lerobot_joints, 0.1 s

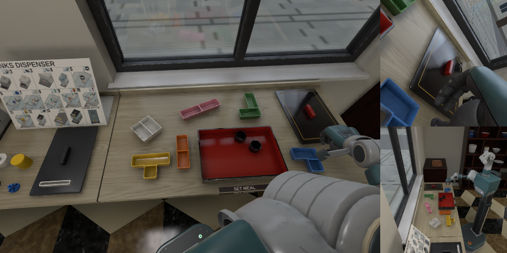R joints -57 22 63 116 43 -50 -8, 132 -613 135, -10 -31 -94, 87 -49 7, 17, tips 15 31 124, 23 63 125, 6 63 126, -10 40 66, -21 39 59. Torso joints 752. Base. Head -29 56. Camera 111 -40 701, 49 -27 -83, -49 -87 0
{"j1.pos": -56.7, "j2.pos": 21.7, "j3.pos": 63.4, "j4.pos": 115.6, "j5.pos": 43.3, "j6.pos": -49.9, "j7.pos": -7.6, "grip.pos": 18, "thumb_x.pos": 15.4, "thumb_y.pos": 30.7, "thumb_z.pos": 124.1, "index_x.pos": 23.5, "index_y.pos": 62.9, "index_z.pos": 125.2, "middle_x.pos": 6.0, "middle_y.pos": 63.0, "middle_z.pos": 125.5, "ring_x.pos": -9.7, "ring_y.pos": 40.0, "ring_z.pos": 65.9, "little_x.pos": -21.4, "little_y.pos": 38.9, "little_z.pos": 59.3, "t1.pos": 751.8, "forward.pos": 0.0, "left.pos": 0.0, "turn_left.pos": 0.0, "pan.pos": -29.1, "tilt.pos": 55.8}

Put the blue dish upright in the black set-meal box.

{"j1.pos": -50.5, "j2.pos": 18.3, "j3.pos": 61.9, "j4.pos": 112.4, "j5.pos": 40.1, "j6.pos": -49.6, "j7.pos": -12.6, "grip.pos": 18, "thumb_x.pos": 15.4, "thumb_y.pos": 30.7, "thumb_z.pos": 124.1, "index_x.pos": 23.6, "index_y.pos": 62.3, "index_z.pos": 125.2, "middle_x.pos": 6.0, "middle_y.pos": 62.9, "middle_z.pos": 124.7, "ring_x.pos": -9.7, "ring_y.pos": 40.0, "ring_z.pos": 66.0, "little_x.pos": -21.0, "little_y.pos": 38.9, "little_z.pos": 58.7, "t1.pos": 751.6, "forward.pos": 0.0, "left.pos": 0.1, "turn_left.pos": 0.0, "pan.pos": -29.1, "tilt.pos": 55.8}
